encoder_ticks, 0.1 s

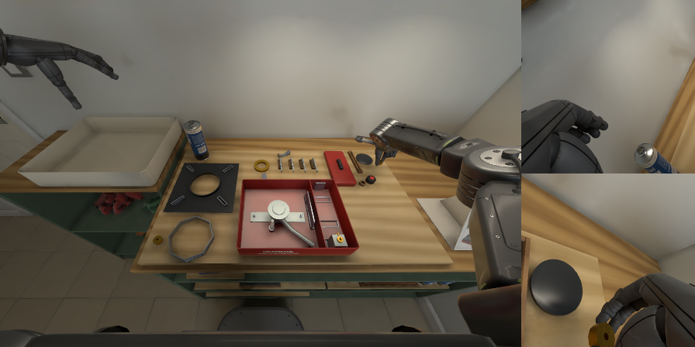R joints 90 43 -118 53 65 -60 67, 643 -483 72, -15 -16 -97, 71 -70 1, 19, tips 13 24 104, 20 55 105, 5 55 105, -8 33 48, -18 34 43. L joints 144 76 -119 94 118 -59 -16, 523 361 408, 26 -16 -95, -81 50 -31, 81, tips 13 10 103, 18 -89 104, 3 -90 105, -11 -90 102, -24 -88 86. Torso joints 747. Base. Head 0 48. Camera 133 0 566, 67 0 -74, 0 -100 0
3077,2533,708,2648,2786,1370,2808,19,13,24,104,20,55,105,5,55,105,-8,33,48,-18,34,43,3685,2914,694,3118,3387,1373,1871,81,13,10,103,18,-89,104,3,-90,105,-11,-90,102,-24,-88,86,747,0,0,2048,2048,2593

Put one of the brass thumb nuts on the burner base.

3136,2553,702,2688,2799,1327,2786,4,14,35,101,19,49,104,5,50,103,-8,34,48,-18,35,43,3679,2916,699,3121,3384,1374,1872,81,13,10,103,18,-89,104,3,-90,105,-11,-90,102,-24,-88,86,749,0,0,2048,2047,2593
